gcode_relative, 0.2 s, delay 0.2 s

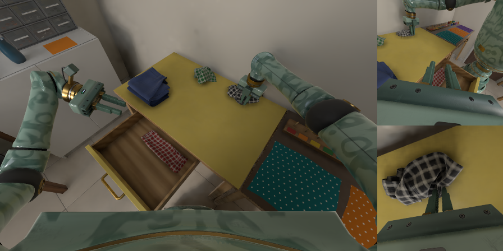R 630 -276 775, 1 1 -100, -69 -72 -2, 10. L 458 231 936, -16 -93 -34, -99 17 -1, 25. Base. Head 0 58. Camera 156 1 1304, 53 0 -85, 0 -100 0

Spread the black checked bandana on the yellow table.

T1 G91 G1 X1.2 Y1.1 Z0.0 A0.2 B-0.1 C0.2 S6.7
